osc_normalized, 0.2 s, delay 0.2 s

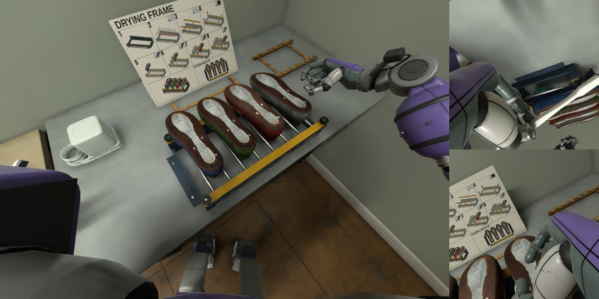R 544 -182 192, -13 81 -57, 99 12 -5, 13, tips 17 27 107, 17 67 108, 6 44 74, -10 40 66. L 137 401 254, 68 -71 17, 11 34 94, 0, tips 15 -38 124, 22 -53 125, 3 -52 124, -12 -51 121. Base. Head 6 63. Camera 132 6 536, 45 5 -89, 10 -100 0

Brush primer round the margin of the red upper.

[0.000, 0.000, 0.000, 0.000, 0.000, 0.000, 0.73, 0.000, 0.000, 0.000, 0.000, 0.000, 0.000, 0.000, 0.000, 0.000, 0.000, 0.000, 0.000, 0.204, 0.018, -0.020, 0.022, -0.194, -0.124, 1.00, 0.000, 0.000, 0.000, 0.000, 0.000, 0.000, 0.000, 0.000, 0.000, 0.000, 0.000, 0.000, 0.000, 0.000, 0.000, 0.000, 0.000]
